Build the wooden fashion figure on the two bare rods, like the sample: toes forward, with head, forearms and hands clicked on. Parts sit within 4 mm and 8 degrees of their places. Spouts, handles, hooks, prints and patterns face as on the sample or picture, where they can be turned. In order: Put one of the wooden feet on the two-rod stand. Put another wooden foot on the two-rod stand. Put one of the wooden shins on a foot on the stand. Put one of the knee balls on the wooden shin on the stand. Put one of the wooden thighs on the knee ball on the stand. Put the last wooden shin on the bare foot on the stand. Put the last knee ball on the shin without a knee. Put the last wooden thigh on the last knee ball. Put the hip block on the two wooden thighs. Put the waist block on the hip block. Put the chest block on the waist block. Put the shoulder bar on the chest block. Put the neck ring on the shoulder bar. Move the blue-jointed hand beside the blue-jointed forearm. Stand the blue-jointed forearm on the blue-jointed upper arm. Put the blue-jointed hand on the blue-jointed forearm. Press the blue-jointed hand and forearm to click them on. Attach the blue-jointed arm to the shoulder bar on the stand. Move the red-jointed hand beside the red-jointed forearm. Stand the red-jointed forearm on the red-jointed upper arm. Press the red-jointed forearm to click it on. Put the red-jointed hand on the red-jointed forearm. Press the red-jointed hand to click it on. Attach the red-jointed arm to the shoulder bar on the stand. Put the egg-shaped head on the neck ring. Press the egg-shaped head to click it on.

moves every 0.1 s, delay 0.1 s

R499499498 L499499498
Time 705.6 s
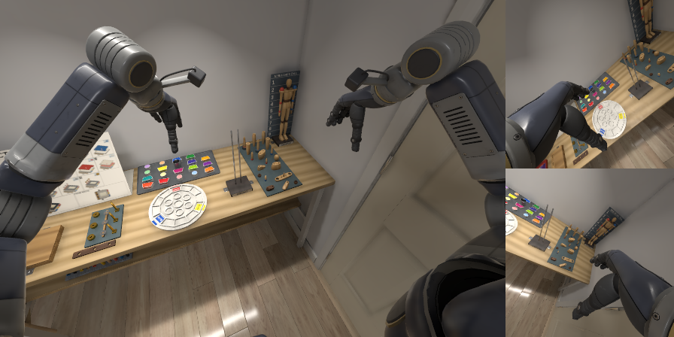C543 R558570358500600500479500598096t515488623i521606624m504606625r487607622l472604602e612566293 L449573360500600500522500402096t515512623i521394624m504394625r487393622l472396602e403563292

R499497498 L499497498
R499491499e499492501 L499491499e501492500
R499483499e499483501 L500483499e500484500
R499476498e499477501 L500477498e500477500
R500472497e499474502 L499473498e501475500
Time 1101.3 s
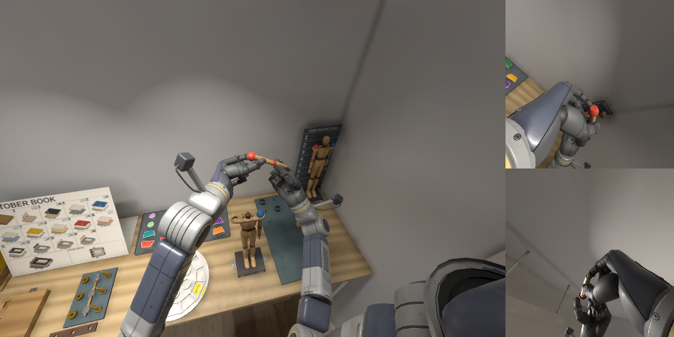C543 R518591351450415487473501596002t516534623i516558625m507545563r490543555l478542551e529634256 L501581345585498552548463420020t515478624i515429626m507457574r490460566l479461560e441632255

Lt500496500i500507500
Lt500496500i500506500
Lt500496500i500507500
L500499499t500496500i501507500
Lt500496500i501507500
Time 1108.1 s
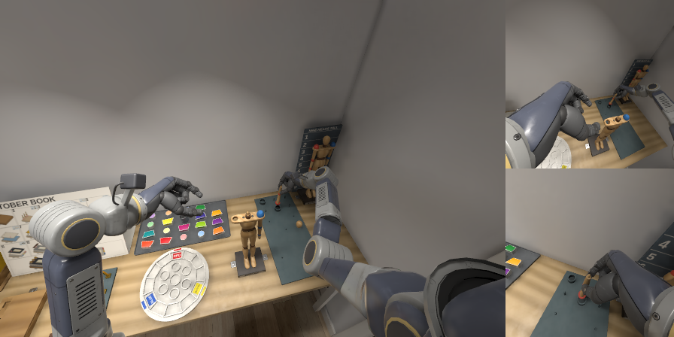C543 R532670394454589493478496597002t516534623i517557625m507545563r490543555l478542551e545621298 L466597324570570515521500402024t515480624i515426626m506457574r490460566l478461559e425630252

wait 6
R500499499
hold
hold
R500502500500500497500
R500505500499501495500
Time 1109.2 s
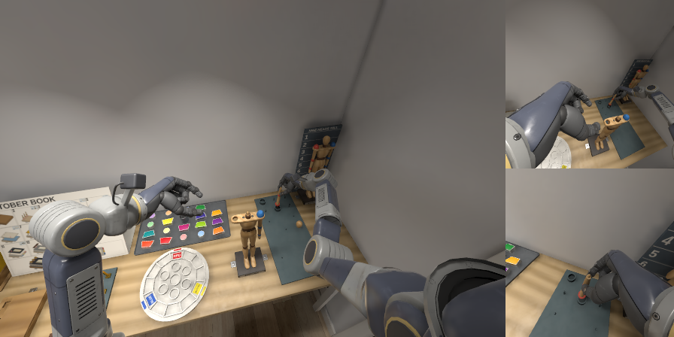C543 R532672395454589494478496598002t516534623i517557625m507545563r490543555l478542551e545621298 L466597324570570515521500402024t515480624i515426626m506457574r490460566l478461559e425630252

R500507500
R500507499
R500508499
R500508498
R500507498
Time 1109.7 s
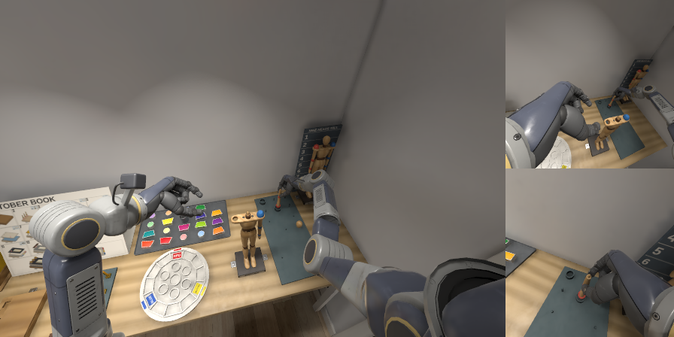C543 R532676395458591493479498598002t516534623i517557625m507545563r490543555l478542551e545620299 L466597324570570515521500402024t515480624i515426626m506457574r490460566l478461559e425630252

R500507499t502510497i501489496
R500506499
R500504499
hold
hold
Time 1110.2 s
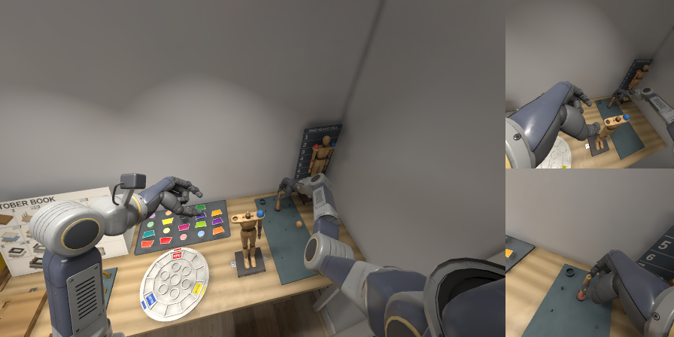C543 R532680395458591493479498598002t516534624i516557625m507545563r490543555l478542551e545620299 L466597324570570515521500402024t515480624i515426626m506457574r490460566l478461559e425630252

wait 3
R500501499
hold
hold
L500500499
R499501498
Rt500508498i501492497
Rt500503499i500497499
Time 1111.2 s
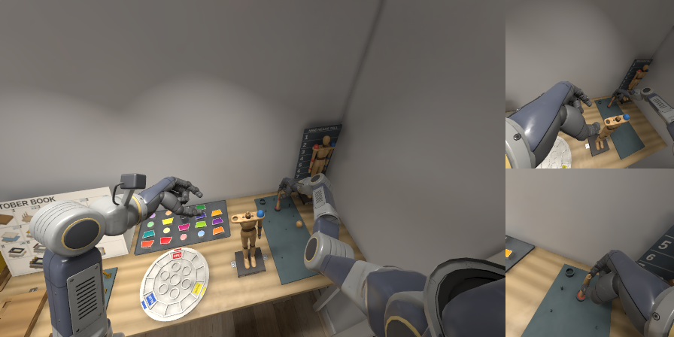C543 R532680395458591493479498598002t517534624i516557625m507545563r490543555l478542551e545620300 L466598324570570515521500402024t515480624i515426626m506457574r490460566l478461559e425630253

Rt500499500i500501500
Rt500498500i500502500
Rt500497500i500503500
R500499499t500496500i499504500
Rt499494500i499507500m500501503r500498504l501498502
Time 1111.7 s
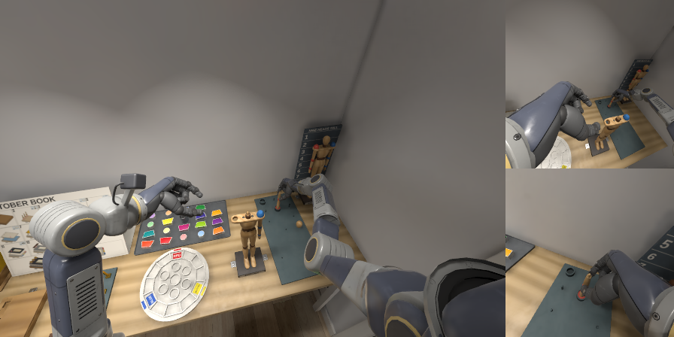C543 R532680395458591493479498598006t516531624i516560625m507545563r490543555l478542551e545620299 L466598324570570515521499402024t515480624i515426626m506457574r490460566l478461559e425630252

Rt499497500m500499504l501497503
Rt499498500m499499508r500498507l500499504
Rm499500505r500500504l500499503
Ri500501500m500501504r500500503
Rm500500502r500500502l500500502
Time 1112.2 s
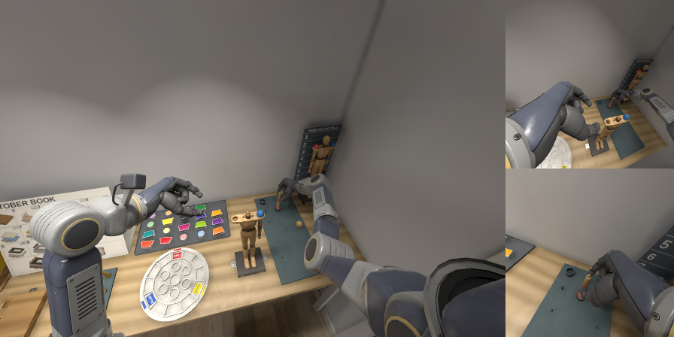C543 R532680395458591493479498598014t515527624i515567625m506544570r490541562l478539555e545620299 L466598324570570515521500402024t515480624i515426626m506457574r490460566l478461559e425630252

R501498499m500500502l500500502
R507495500m500500502r500500502
R514491500m500500502r500500502l500500502
R524485499500500499500m500500502
R531482493499501499500r500499501l501500502
R526484476497502497500r500499501
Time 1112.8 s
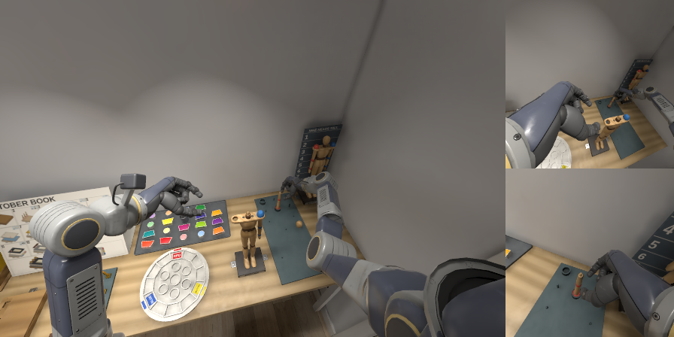C543 R538677395459591493479498598014t515527624i515568625m506544573r490541565l478539558e548619300 L466598324570570515521500402024t515480624i515426626m506457574r490460566l478461559e425630252

R518489459496503495500
R513490451495504495500e491523463
R512490450495504495500
R512492450495504494500
R512493450495504494500
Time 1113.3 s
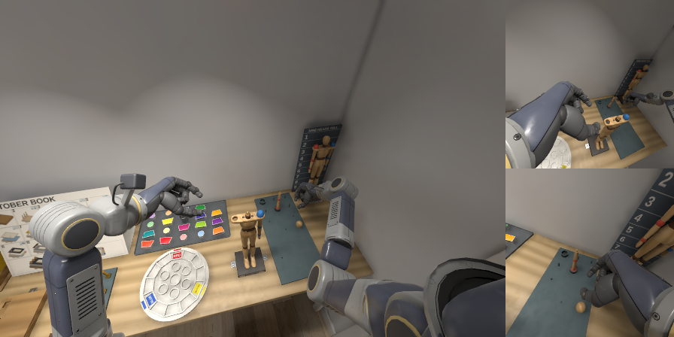C543 R549670376466593490485506599014t515526624i515568625m506544574r490540566l479539560e546629284 L466597324570570515521500402024t515480624i515426626m506457574r490460566l478461559e425630253

R512492450494504495500
R513492450494504495500
R513492450495504495500
R512492450495504495500
R512492451494504495500
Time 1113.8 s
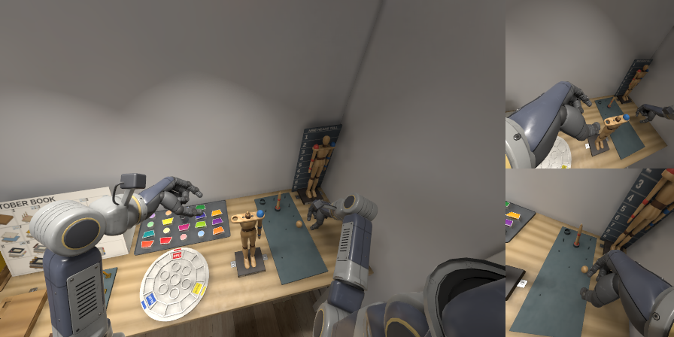C543 R556666349475595484495516599014t515526624i515568625m506544574r490540566l479539560e546636263 L466598324570570515521500402024t515480624i515426626m506457574r490460566l478461559e425630253

R513492451494504494500
R513492450495504494500
R513492450495504495500
R513492451495504495500
R513492452495504495500
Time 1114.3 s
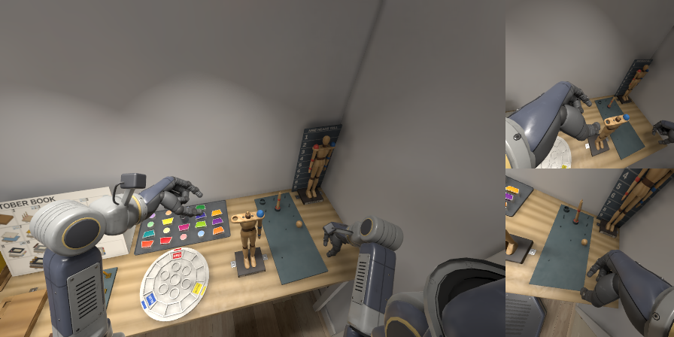C543 R564661322483596477505524597014t515526624i515568625m506544574r490540566l479539560e547636243 L466598324570570515521500402024t515480624i515426626m506457574r490460566l478461559e425630253

R512493455495504495500
R511494461495503495500
R507496471496502497500
R505497482498501498500
R503498491
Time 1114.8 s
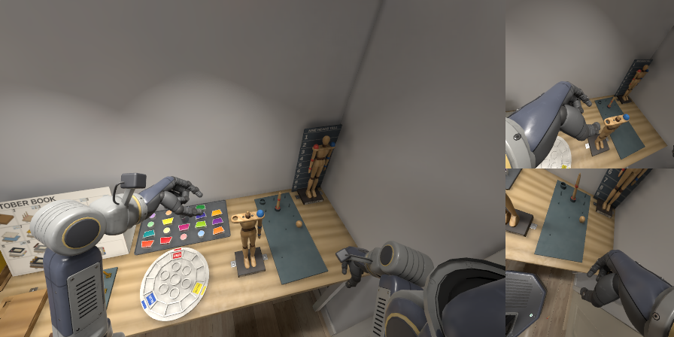C543 R570658300490595470514531594014t515526624i515568625m506544574r490540566l479539560e545632227 L466598324570570515521500402024t515480624i515426626m506457574r490460566l478461559e425630253

hold
hold
hold
hold
B499500498
B498501490
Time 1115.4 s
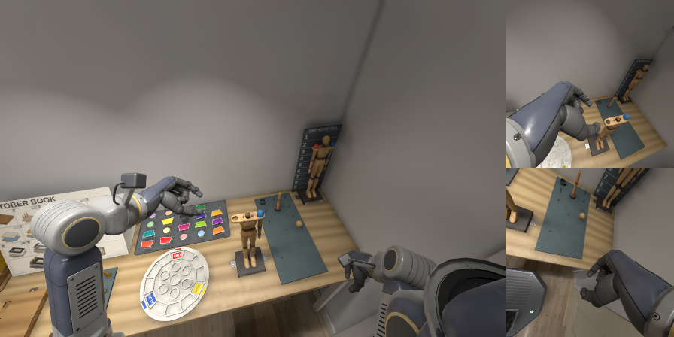C543 R571657298491595469514532594014t515526624i515568625m506544574r490540566l479539560e545631225 L466598324570570515521500402024t515480624i515426626m506457574r490460566l478461559e425630253

B496501479
B494502469
B491503459
B490504450
B489504442
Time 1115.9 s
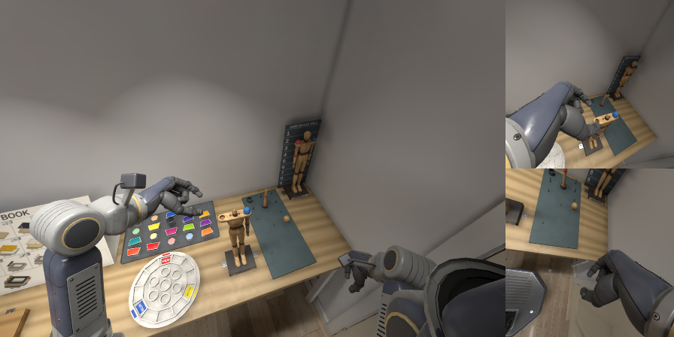C543 R571657298491595469514532594014t515526624i515568625m506544574r490540566l479539560e545631226 L466598324570570515521499402024t515480624i515426626m506457574r490460566l478461559e425630252

B487505435
B486505430
B485506426
B485506423
B485506421
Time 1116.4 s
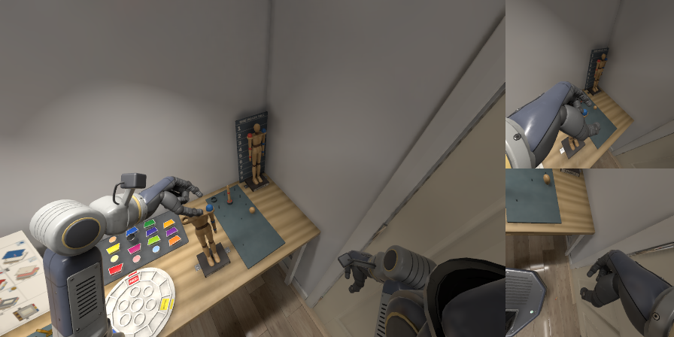C543 R571657298491595469514532594014t515526624i515568625m506544574r490540566l479539560e545631227 L466598324570570515521499402024t515480624i515426626m506457574r490460566l478461559e424630251

B485506421
B485506423
B486505427
B487505431
B488505437
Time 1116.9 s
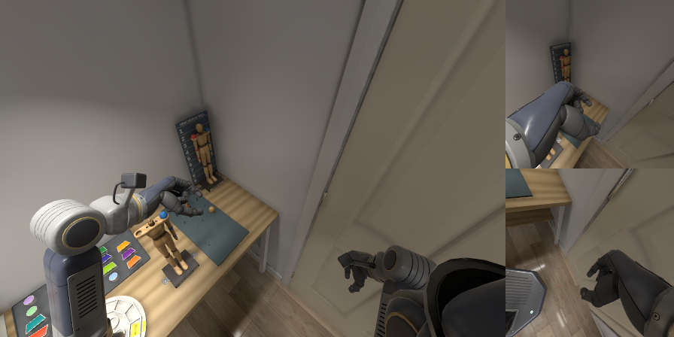C543 R571657298491595469514532594014t515526624i515568625m506544574r490540566l479539560e545631227 L466598324570570515521500402024t515480624i515426626m506457574r490460566l478461559e424630252

B489504445
B490503453
B492503462
B495502472
B497501483
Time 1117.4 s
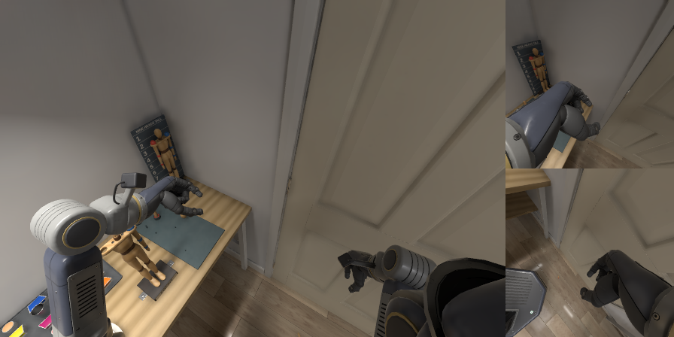C543 R571657298491595469514532594014t515526624i515568625m506544574r490540566l479539560e545631226 L466598324570570515521500402024t515480624i515426626m506457574r490460566l478461559e425630253

hold
hold
hold
hold
hold
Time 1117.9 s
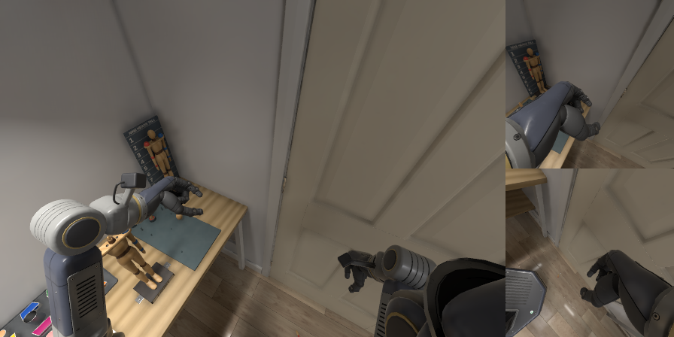C543 R571657298491595469514532594014t515526624i515568625m506544574r490540566l479539560e545631225 L466598324570570515521499402024t515480624i515426626m506457574r490460566l478461559e425630253

hold
B493500496
B480499490
B466499482
B455499476
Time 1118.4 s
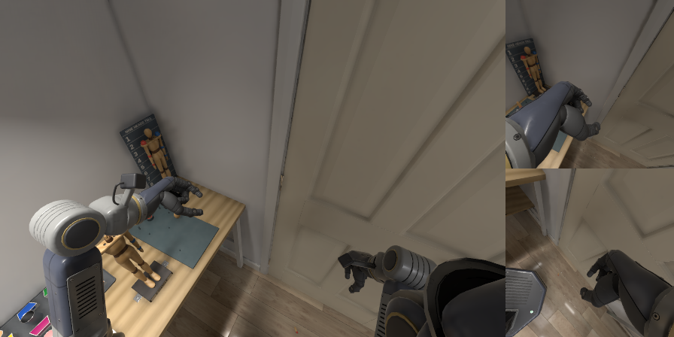C544 R571657296491595469514532594014t515526624i515568625m506544574r490540566l479539560e546631224 L466598323570570514521499402024t515480624i515426626m506457574r490460566l478461559e426630251

B447499472
B441498470
B439498468
B440499468
B445499470
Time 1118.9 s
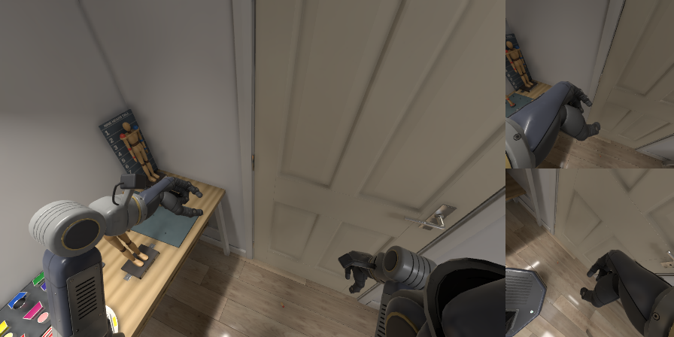C543 R571657298491595470514532594014t515526624i515568625m506544574r490540566l479539560e543631229 L466597324570570515521500402024t515480624i515426626m506457574r490460566l478461559e423630256

B453499475
B463499481
B475499487
B489499493
hold
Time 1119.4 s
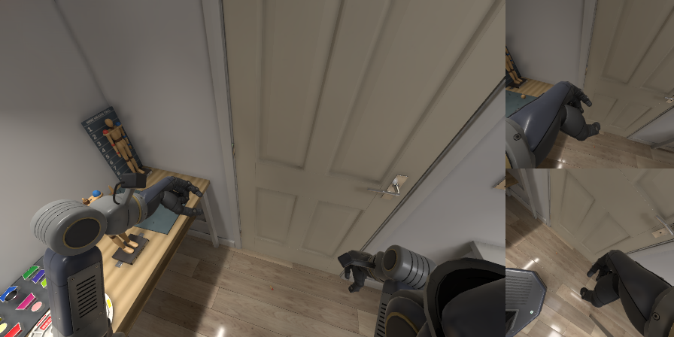C543 R570657299490595470514531594014t515526624i515568625m506544574r490540566l479539560e544631228 L466597325569570515522500402024t515480624i515426626m506457574r490460566l478461559e424630256

hold
hold
hold
hold
hold
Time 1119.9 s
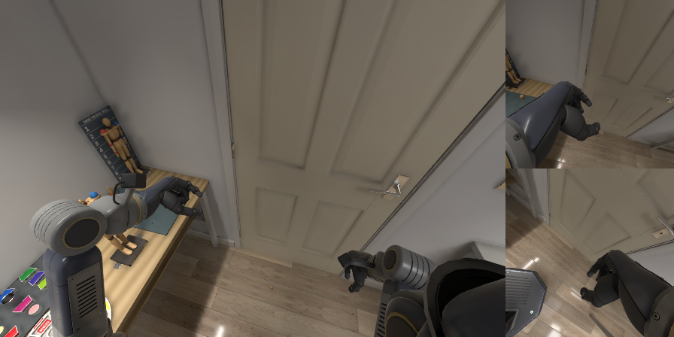C543 R571657298491595469514532594014t515526624i515568625m506544574r490540566l479539560e545631224 L466598324570570515521499402024t515480624i515426626m506457574r490460566l478461559e425630252

hold
hold
hold
R497503504501502500500
R494507509502504499500
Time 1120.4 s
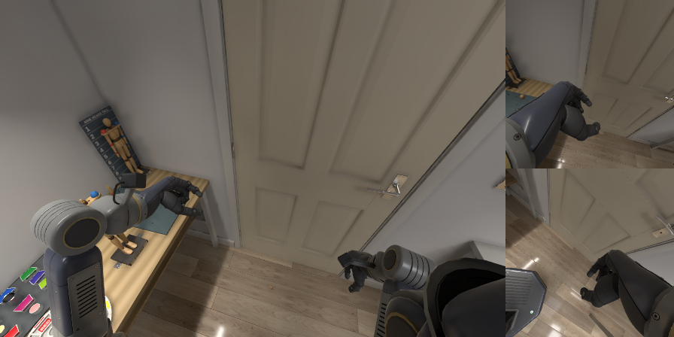C543 R571658298491595470515532594014t515526624i515568625m506544574r490540566l479539560e545631225 L466598324570570515521499402024t515480624i515426626m506457574r490460566l478461559e425630253

R489513517502507498500
R484518526503511498500
R480522533505514497500
R478525538506515496500
R477526539506515496500
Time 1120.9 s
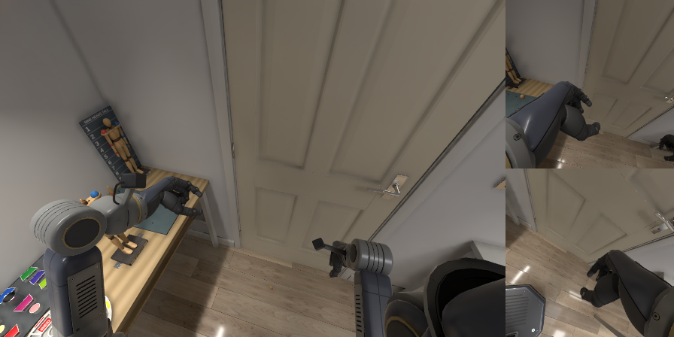C543 R562667312490597477533525591014t515526624i515568625m506544574r490540566l479539560e548631226 L466598324570570515521500402024t515480624i515426626m506457574r490460566l478461559e425630253

R476526539506515497500
R476527538506516497500
R477527538506516496500
R477526539506516496500
R476526539506516497500
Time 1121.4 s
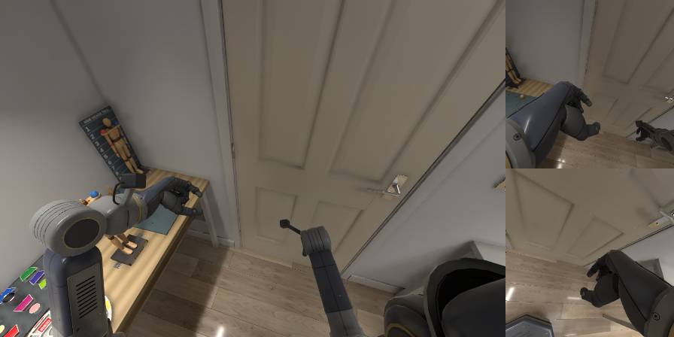C543 R550682335492599489560513579014t515526624i515568625m506544574r490540566l479539560e550635239 L466598324570570515521500402024t515480624i515426626m506457574r490460566l478461559e425630253

R476526539505516497500
R477526538505516497500
R480523533505514497500
R483519527505511498500
R488513519503508499500
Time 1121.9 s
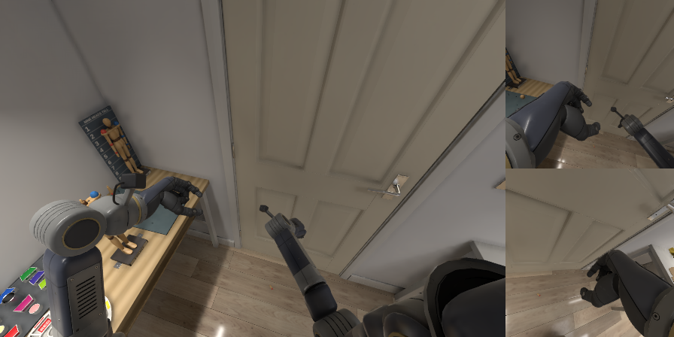C543 R538696355497600500579503561014t515526624i515568625m506544574r490540566l479539560e547636263 L466598324570570515521500402024t515480624i515426626m506457574r490460566l478461559e425630253

R493508511502506499500
R497504505
hold
hold
hold
hold
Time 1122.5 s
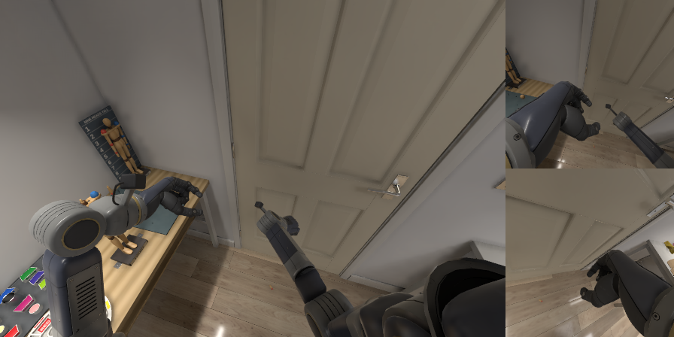C543 R535699360498600503584500555014t515526624i515568625m506544574r490540566l479539560e543634272 L466598324570570515521500402024t515480624i515426626m506457574r490460566l478461559e425630253

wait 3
Rt500499501i500502501
Rt499491502i499511502
Rt499477502i499524501
Rt500468500i500531499
Rt501470497i501526497
Ri501515497
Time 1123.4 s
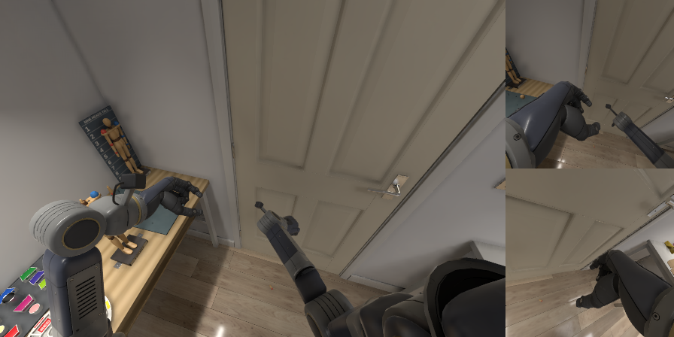C543 R535700360498600503584500555055t515500626i514596626m506544574r490540566l479539560e543634272 L466598324570570515521500402024t515480624i515426626m506457574r490460566l478461559e425630253

hold
hold
hold
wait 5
R501500500 L500501499
R501503500e499503501 L500503499e500503500
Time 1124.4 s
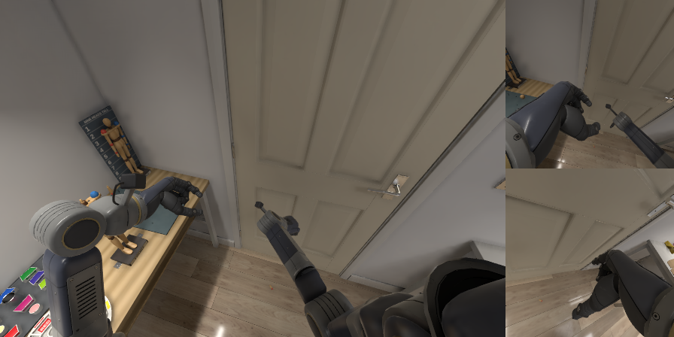C543 R535700360498600503584500555072t515488623i515605624m506544574r490540566l479539560e543634272 L466598324570570515521500402024t515480624i515426626m506457574r490460566l478461559e425630253

R500506499e499507501 L501506499e499507501
R500510499e499511501 L501510499e499511502
R500513499e500514501 L500513499e499514501
R500516499e500517501 L500516498e499517501
R500519499e500519501 L500519498e500520500
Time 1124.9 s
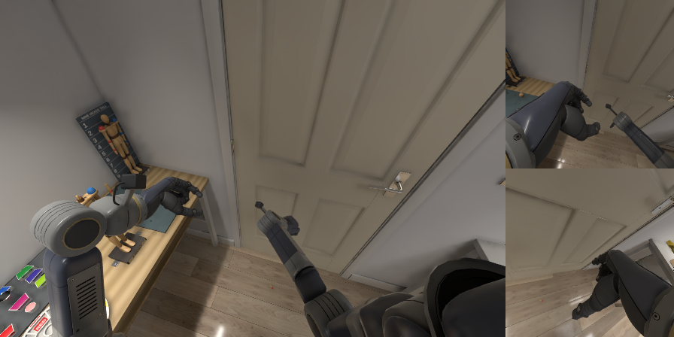C543 R535700360498600503584500555072t515488623i515605624m506544574r490540566l479539560e543633272 L466598324570570515521500402024t515480624i515426626m506457574r490460566l478461559e425629252

R500522499e499520502 L500522499e502522498
R501525499e499520502 L501525499e504523495
R501523499e499520502 L501524499e502522496
R500520499e500520501 L500520499e499520500
R500519500e500520502 L500520499e500520501
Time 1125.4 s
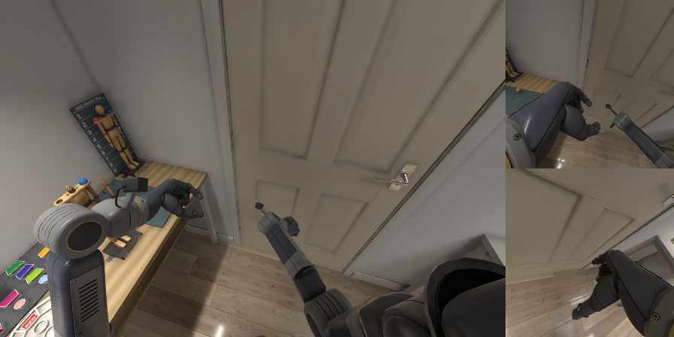C543 R535701360498600503584500555072t515488623i515605624m506544574r490540566l479539560e543633272 L466599324570570515521500402024t515480624i515426626m506457574r490460566l478461559e427630251

R500520499e499520501 L500520499e500520501
R500520499e499520501 L501520499e500520500
R500519499e500520501 L501518498e499519501
R501519499e500520501 L500519498e500520501
R501519499e500520501 L500519499e499520501
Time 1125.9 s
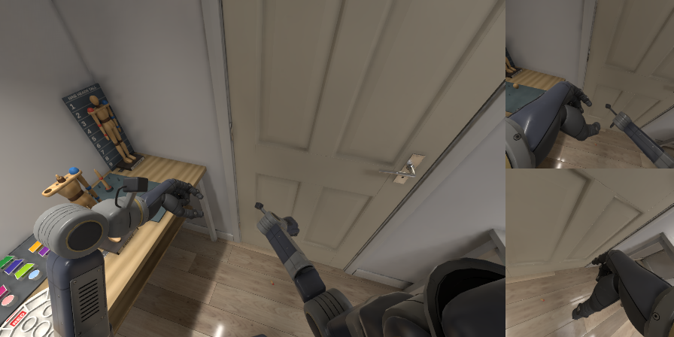C543 R535701360498600503584500555072t515488623i515605624m506544574r490540566l479539560e543632272 L466599324570570515521500402024t515480624i515426626m506457574r490460566l478461559e427630251

R500520499e500520501 L500521499e500520500
R500519499e499520501 L500520499e500520501
R500519499e499520501 L500519499e499520502
R500520499e500520501 L501520499e499520501
R500520500e500520502 L501520499e500520500
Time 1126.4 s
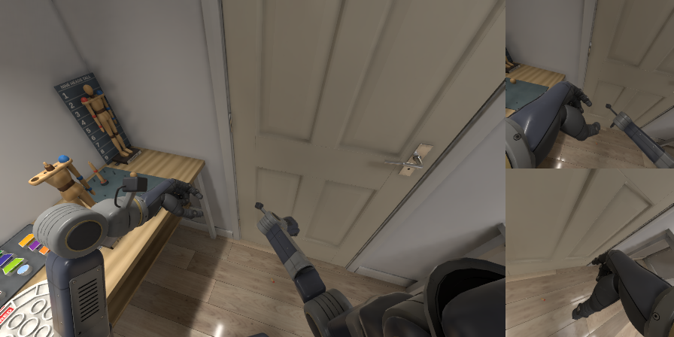C543 R535701360498600503584500555072t515488623i515605624m506544574r490540566l479539560e543633272 L466599324570570515521500402024t515480624i515426626m506457574r490460566l478461559e427630251

R501519500e500520501 L500519499e500520501
R501519499e500520501 L500519499e499520502
R500520499e499520501 L501520499e500521500
R500520499e499520501 L501520499e500520500
R500519499e500520501 L500519499e499520501
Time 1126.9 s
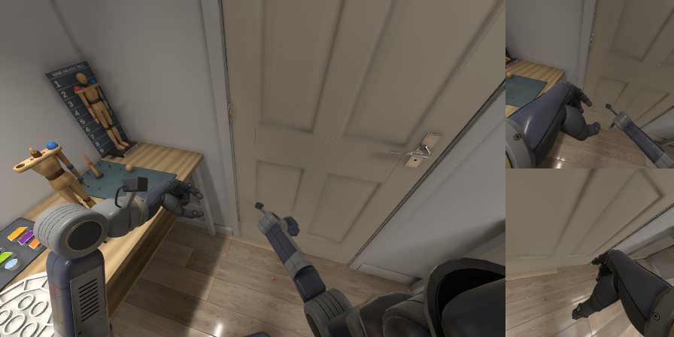C543 R535701360498600503584500555072t515488623i515605624m506544574r490540566l479539560e543633272 L466599324570570515521500402024t515480624i515426626m506457574r490460566l478461559e427630251

R500520499e500520501 L500520499e500520500
R500520500e499520501 L500520499e500520500
R500520500e499520501 L500520499e500520500
R500518499e500520501 L500519499e499520501
R500519499e500520501 L500519499e499520501
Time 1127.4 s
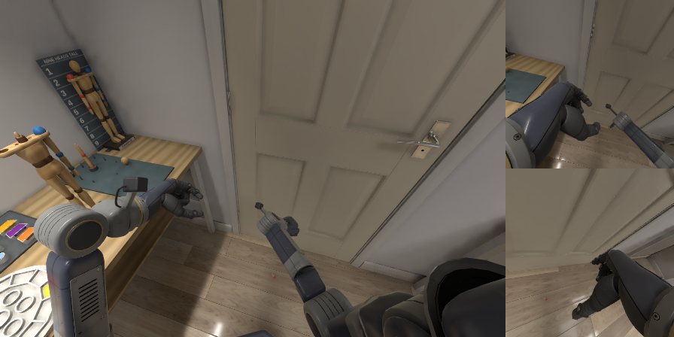C543 R535701360498600503584500555072t515488623i515605624m506544574r490540566l479539560e543632272 L466599324570570515521500402024t515480624i515426626m506457574r490460566l478461559e427630251

R501520499e500520501 L501520499e500520501
R501520500e500520501 L501520499e500520501
R500519500e500520501 L500519499e499520501
R500519499e500520501 L500519499e499520501
R500519499e500520501 L500519499e500520500
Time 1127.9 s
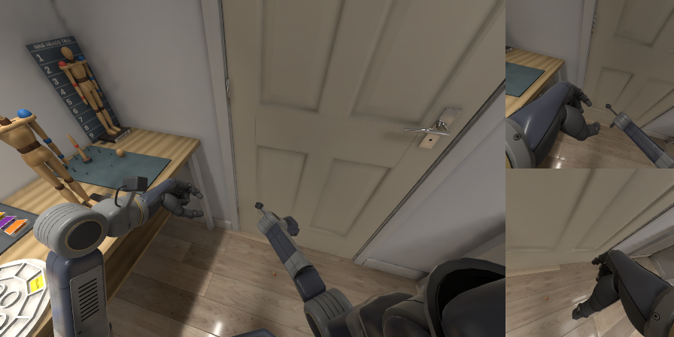C543 R535701361498600503584500555072t515488623i515605624m506544574r490540566l479539560e543632272 L466599324570570515521500402024t515480624i515426626m506457574r490460566l478461559e426630251

R500519499e499520501 L501519499e500520501
R500520499e499520501 L501520499e500520500
R500519500e500520501 L500519499e499520500
R501519500e500520501 L500519499e499520501
R501517499e500521500 L500518499e498519503
